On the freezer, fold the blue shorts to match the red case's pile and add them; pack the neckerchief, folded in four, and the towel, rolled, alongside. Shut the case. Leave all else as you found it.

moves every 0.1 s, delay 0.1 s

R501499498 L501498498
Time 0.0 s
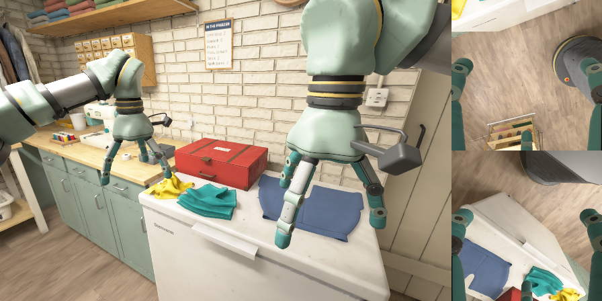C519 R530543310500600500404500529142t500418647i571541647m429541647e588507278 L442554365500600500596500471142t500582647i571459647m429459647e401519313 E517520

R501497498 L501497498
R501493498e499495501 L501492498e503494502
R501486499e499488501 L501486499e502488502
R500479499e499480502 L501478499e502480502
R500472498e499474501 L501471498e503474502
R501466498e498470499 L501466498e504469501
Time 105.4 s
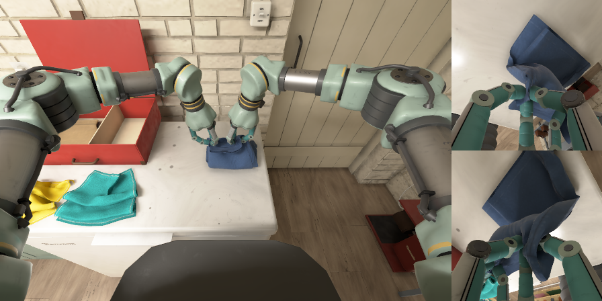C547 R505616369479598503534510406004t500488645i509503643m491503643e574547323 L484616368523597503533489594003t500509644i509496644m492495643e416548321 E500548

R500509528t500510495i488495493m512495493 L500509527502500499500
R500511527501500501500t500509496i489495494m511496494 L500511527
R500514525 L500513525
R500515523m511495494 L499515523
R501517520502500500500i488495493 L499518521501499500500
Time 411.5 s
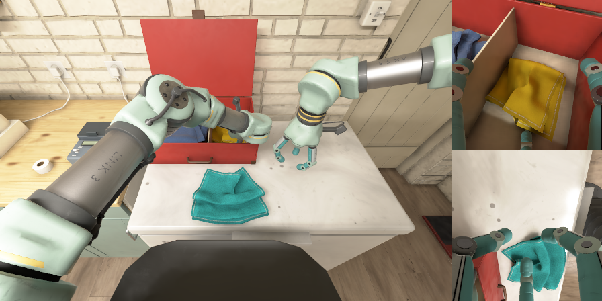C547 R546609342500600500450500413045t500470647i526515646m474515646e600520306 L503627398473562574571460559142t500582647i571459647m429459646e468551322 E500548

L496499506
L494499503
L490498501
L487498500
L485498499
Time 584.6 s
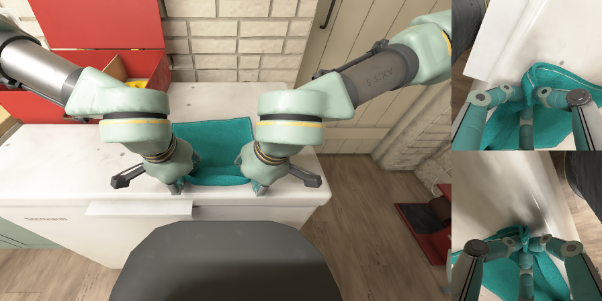C547 R514593315495595530415512448005t500488643i508505642m490504643e582519316 L471593316503595530411488544009t500513643i509494642m490493642e406510308 E500548

Ri478487483 Lt500482490i478513484m523514483
R501499500501500500500
Ri477486483m525487481
Lm524515482
Li478514483
Rt500519488i477486482
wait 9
R501497498497500500500 L498498498497500501500
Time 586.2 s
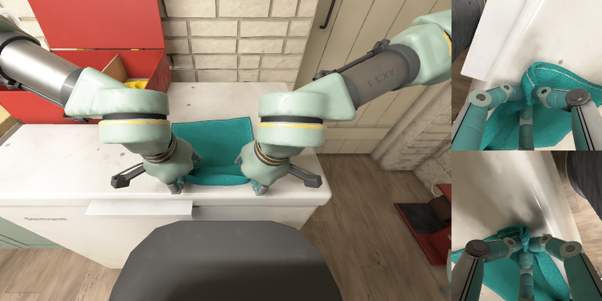C547 R514593316495595531415512448005t500488644i508505642m491504643e582519316 L471593316503595531411488544008t500513643i509494642m490493643e406510308 E500548

R500495497494500500500 L498496497494500500500
R500493495489500500500 L498493495489500500500
R500491494485500501500 L498492493485500499500t500482489
R500490495482499501500 L497491493482500498500
R499490497480499502500 L498492495480501498500
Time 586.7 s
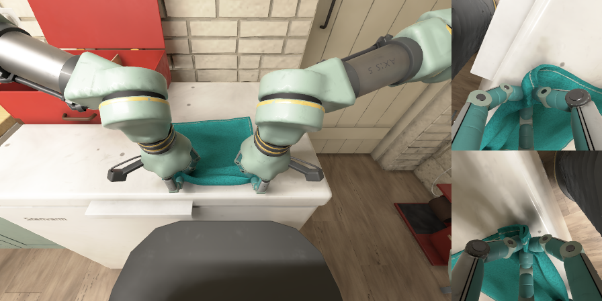C547 R514591314494598519415505447005t500488644i508505642m491504643e584519315 L471591315503598519411494546008t500513643i509494642m490493643e404511307 E500548

R499492499479499502500 L498493497479501498500
R499492500479499501500 L498494498479501498500
R499493500478499501500 L498494498478501497500e495511502
R499493500478499501500 L498494499478501497500i477514482
R499494501478499501500 L498495499478501497500
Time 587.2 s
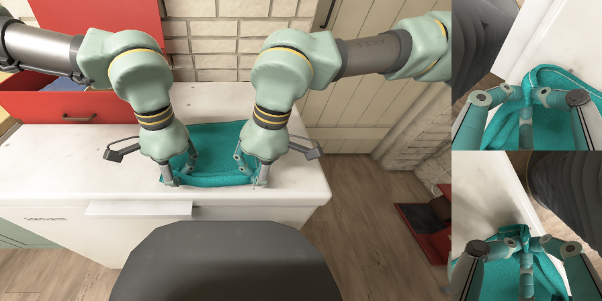C547 R513588313493599489416488447005t500488643i508505643m491504643e587523315 L470589313506599490412510546008t500513643i509494643m490493643e399515307 E500548

R499495501478499501500 L498496500478500497500
R500497501478500501500 L498497500478500497500t500482490
R499497502479500501500 L498498501479500497500
R499498503479499501500 L498498502479501498500
R499497504479499501500 L498498503479501498500m524516482
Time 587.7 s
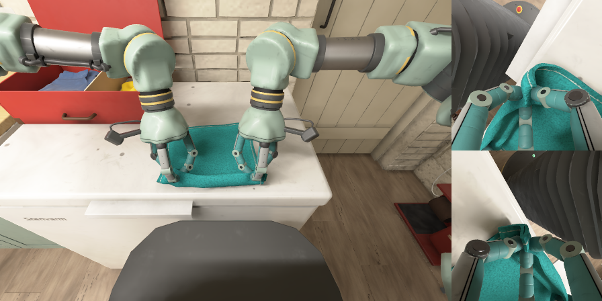C547 R513587313492591460417472453005t500488643i508505643m491505643e586529317 L470588313510591460413528540008t500512643i509493643m490492643e400520309 E500548

R499498505478499502500 L499498504479501497500
R499498506478499501500 L499499505479501497500
R499499507479499501500 L498499506479501497500
R499499508479499501500 L498500506479501498500t500482490
R500500509479500501500 L498500507479501498500
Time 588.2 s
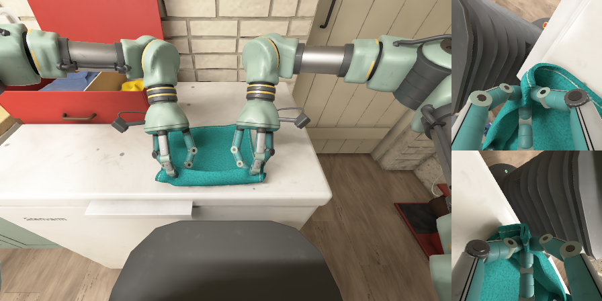C547 R512586315492575434418457462005t500489643i508505643m491505643e580534321 L469587314513575435415542531008t500511643i509493644m490492643e404527314 E500548

R499500509479499501500 L498501507479501498500
R499501510479499500500 L499501508479501498500i476516480m525517481
R499502511479499500500 L499501509479501498500
R499503511480499500500 L498502510480501499500
R499503511481499500500 L498502510481501499500
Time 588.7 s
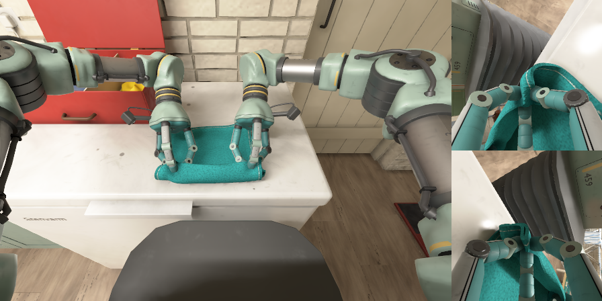C547 R512586319492551414418447476005t500489643i508506643m491505643e570540324 L468587317514551415416552518008t500511643i509492644m490491643e412534319 E500548

R499503509484499500500 L499502508484501499500
R499502507488499500500i476485480 L499502506488501499500
L500501503493500500500
hold
L500499498
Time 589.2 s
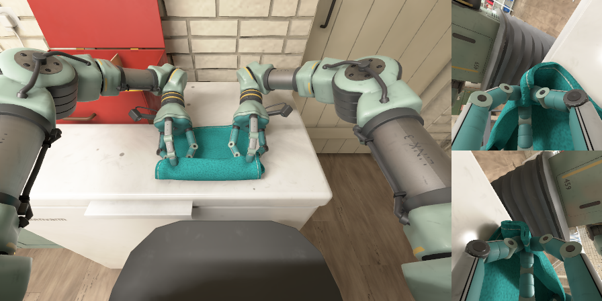C547 R511587323493534406419444486005t500489643i508506643m492505643e558544326 L468587321514534407417555508008t500511643i509493644m490491643e421540322 E500548

R501499497
hold
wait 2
Lt500482489
L500499498
R501500498 L500500499
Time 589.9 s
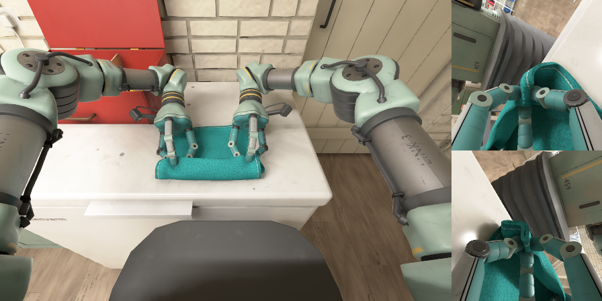C547 R511587323493534406419444486005t500489643i508506643m492505643e557544326 L468587321514534407417555508008t500511643i509493644m491491643e422540323 E500548

R501501499 L500502499
R501502501501500500500 L500503500
R501502502 L500503501501500500500
R501503502502500500500 L500503502
R501503503 L500503503502500500500i475516479
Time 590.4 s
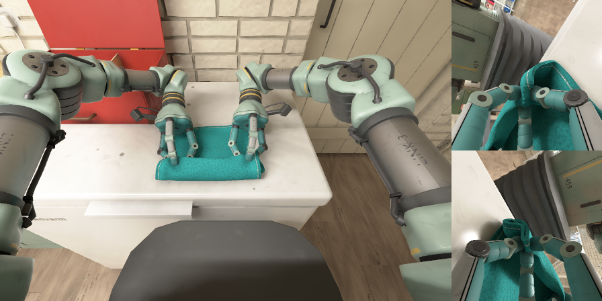C547 R511588325493534406419444485005t500489643i508506643m492505643e556544326 L468589322514534407417555508008t500511643i509492644m491491643e423541323 E500548

R501504503e483494499 L500503504
R501504502e476490500 L500502504502501500500
R500503502501500500500e471484497 L500501504
R501502501502500500500e474485497 L500501504
R501501500e480491498 L500500503501500500500
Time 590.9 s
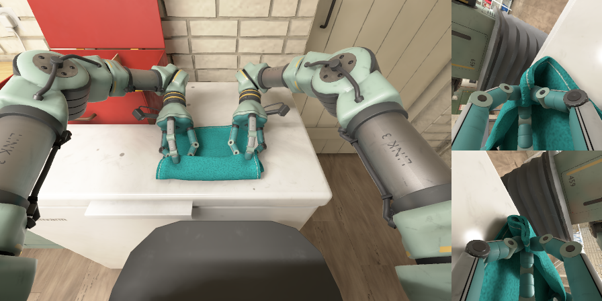C547 R511590327493535407419444485005t500489643i508506643m492505643e549541326 L468590325513536408417555509008t500511643i509492644m491491643e425541324 E500548

R502501499e489497498
hold
hold
hold
hold
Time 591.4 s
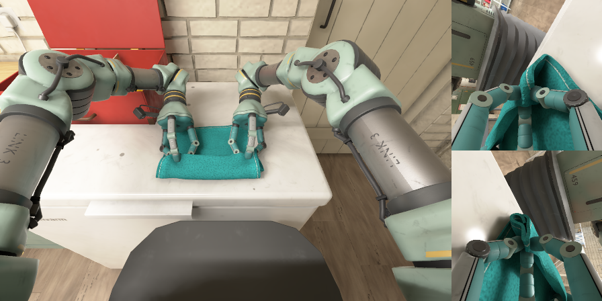C547 R511590328493537407419444484005t500489643i508506643m492505643e544538325 L468590326513537408417555510008t500511643i509492644m491491643e427541324 E500548

R501498495t500516491i479487484m522487484 L500498497t500485491i478515482m522516483
R501497495t500505497i491494494m509495494 L500497497t500495497i490508492m510509493
R501496495t500492502i507503501m494504501 L500496497t500508502i506499500m495500501
R501496495t500487503i512506503m488507503 L500496497t500513504i511496502m489496503
Rt500487503i514507503m487508503 L500496497t500513503i512495502m488496503
R500497495t500492502 Lt500509503m490496503
R500497495t500498501i504502501m496502501 L501497497t500502501i504498501m496498501
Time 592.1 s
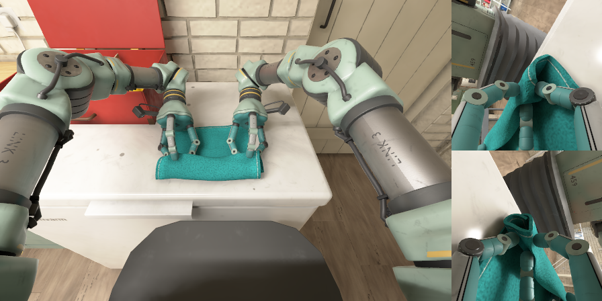C547 R511589328493537407419444484026t500478646i518510646m482510645e544537325 L468589326513537408417555510027t500522646i518490646m482489646e427540324 E500548

R500496496501501500500 L501496498501500500500
R500496499503501500500 L501496500503499500500
R501495502505500500500t500499500i501500500m499501500 L500495502505499500500t500501499i501499500m499499500
R501495505508500500500e506499500 L500495504508499500500
R500494506511500500500t500497500i502501500m498501500e512497500 L500493506511499500500t500502500i502499500m498499500
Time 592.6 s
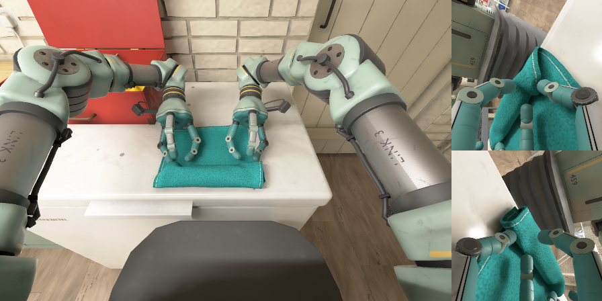C547 R511588329493539408418445483034t500475647i522513647m478512646e545536325 L468588327514539409417554511034t500525647i522487647m478487647e426539324 E500548

R500493507513501500500e517496500 L500492507514499500500t500502500
R501491507515501500500t500497500i502502500m498501500e519492499 L500491508515498500500t500503500i502499500m498499500
R501490507516501500500e520491498 L500491507516499500500t500502500
R500490506517501501500t500498500i502501500m498501500e522490498 L500490507516499501500t500502500i502499500m498499500
R500490503517501501500 L500489504516499501500
